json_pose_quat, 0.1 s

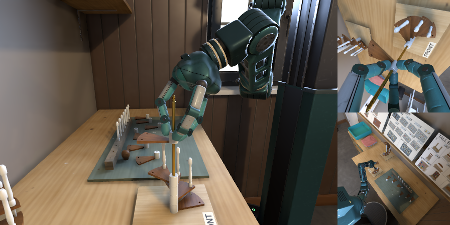R 450 433 196, 39 33 -86, -88 39 -25, 15, tips 0 -15 152, 13 8 152, -14 8 153. Base. Camera 473 779 337, -3 -96 -28, -100 3 -1
{"arm": {"position": [0.450, 0.433, 0.196], "rotation": [0.263, -0.550, 0.792, 0.022], "gripper": 0.015, "thumb": [0.000, -0.015, 0.152], "index": [0.013, 0.008, 0.152], "middle": [-0.014, 0.008, 0.153]}, "base": [0.000, 0.000, 0.000]}

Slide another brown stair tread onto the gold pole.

{"arm": {"position": [0.451, 0.434, 0.169], "rotation": [0.267, -0.501, 0.823, 0.003], "gripper": 0.000, "thumb": [0.000, -0.012, 0.151], "index": [0.007, 0.006, 0.150], "middle": [-0.008, 0.004, 0.149]}}
